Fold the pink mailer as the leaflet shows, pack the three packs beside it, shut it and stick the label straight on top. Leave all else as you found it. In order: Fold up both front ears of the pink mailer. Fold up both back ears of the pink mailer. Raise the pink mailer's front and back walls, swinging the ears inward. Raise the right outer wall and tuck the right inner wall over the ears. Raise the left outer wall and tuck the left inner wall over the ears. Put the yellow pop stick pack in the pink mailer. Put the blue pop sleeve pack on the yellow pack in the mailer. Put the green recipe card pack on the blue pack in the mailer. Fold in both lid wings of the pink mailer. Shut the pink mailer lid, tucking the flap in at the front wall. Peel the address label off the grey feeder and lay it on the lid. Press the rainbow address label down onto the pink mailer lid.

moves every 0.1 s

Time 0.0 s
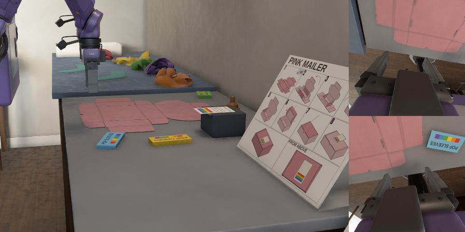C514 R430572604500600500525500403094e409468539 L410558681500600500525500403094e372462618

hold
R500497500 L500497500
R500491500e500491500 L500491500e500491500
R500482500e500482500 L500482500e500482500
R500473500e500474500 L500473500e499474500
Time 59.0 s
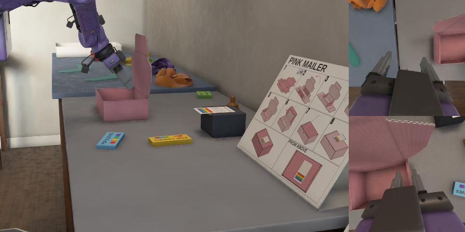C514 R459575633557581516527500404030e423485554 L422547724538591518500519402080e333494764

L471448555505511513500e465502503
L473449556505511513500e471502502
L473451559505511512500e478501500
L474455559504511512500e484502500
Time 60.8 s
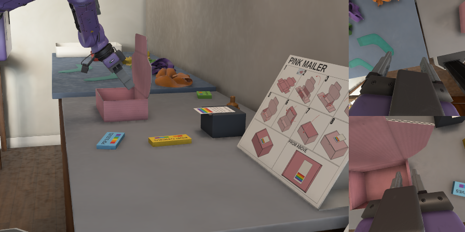C514 R458574633557581515527500404030e423484554 L407520757520596519474524406080e319496765

hold
hold
hold
B502500496
B506500487
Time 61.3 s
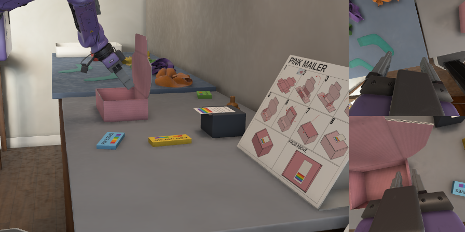C514 R458574633557581515526500403030e423484554 L408519757521596519474524407080e320496765

B512500473
R502501499 B517499460
R502501498 L504501498 B523499448
R502501497 B527498438
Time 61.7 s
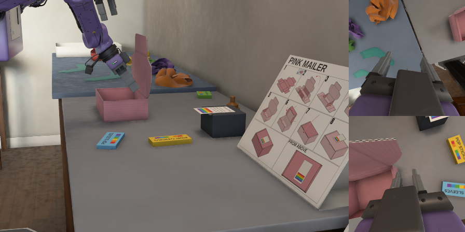C514 R464574621558581509517500401030e421484546 L426520749522596517465524410080e339496766

L502500498 B531498430
B533498424
B536497421
B536497418
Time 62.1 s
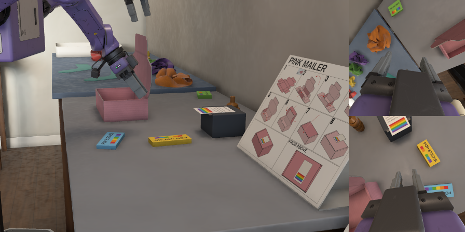C514 R472574594559581497496500400030e414484529 L462520727525596512447524419080e381495762

B536497418
L500499498 B535497423
B533498426
B530498434
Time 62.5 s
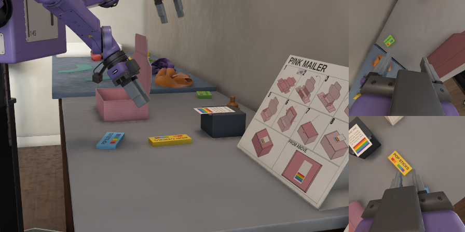C514 R475575560556581483471500404030e404484514 L498520692527596505428524435080e423495748

B525498442
B521499452
R499499501 L498500502 B516499465
B510499477
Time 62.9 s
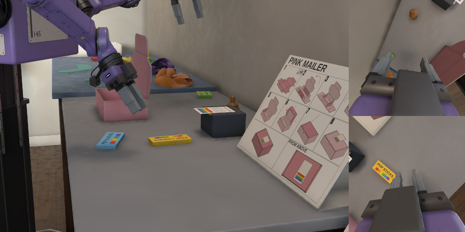C514 R473575545554581477460500408030e396484505 L511520673528596502421524443080e448495735

hold
R500499502 L498499503
hold
hold
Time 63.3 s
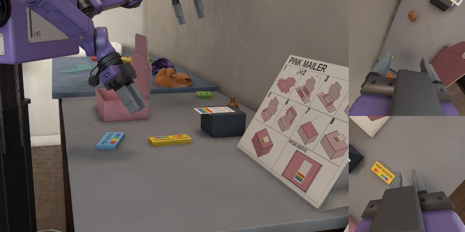C514 R472574543554581475459500409030e395484505 L512519671528596501420524445080e450496733

hold
hold
L505511519503503502500
L509522540506507504500
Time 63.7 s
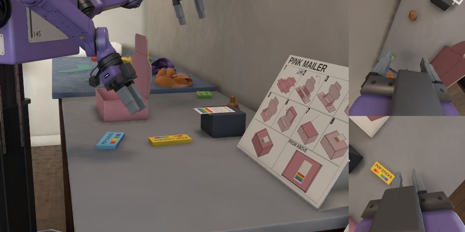C514 R472574543553581476459500409030e395484505 L513521673527596503419524447080e450496733

L512535556508510506500
L513542560508510507500
L514547558508510507500
L513549557508510507500
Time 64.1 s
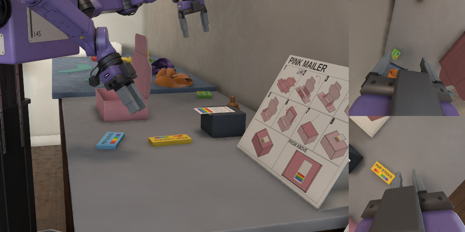C514 R472574543553581475459500409030e395484505 L518535693520598508412522459080e445503738

R500500500 L512549556508511507500
L512549557508511507500
L512550556508511507500
L513551556508510507500
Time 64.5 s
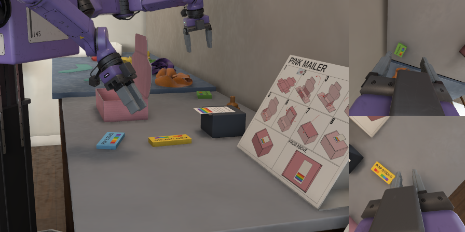C514 R472574543553581475459500409030e395484505 L522550709514598514406518471080e441508740

L513551554508510508500
L513551553507510508500
L512552552507511508500
L512554552507511508500
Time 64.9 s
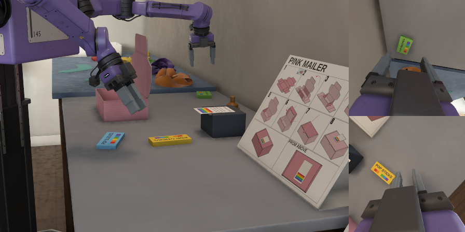C514 R472574543553581475459500409030e395484505 L527569729505597522402509485080e442508739

L512557549507511508500
L511557544506510507500
L509547531505508505500
L506533518504506503500
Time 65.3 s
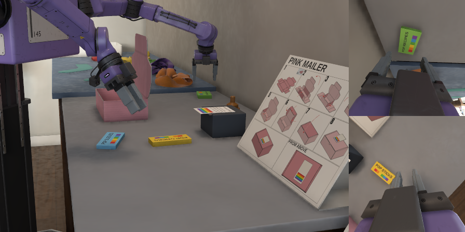C514 R473574543553581475459500409030e395484505 L530587743499596528400501496080e450507734

L503517507
hold
L500502500500500500500
hold
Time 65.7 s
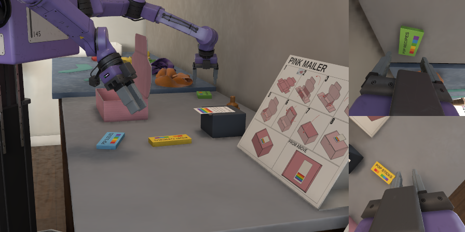C514 R472574543553581475459500409030e395484505 L530590744499596529400500498080e453507732

hold
hold
L499514498
L498528497
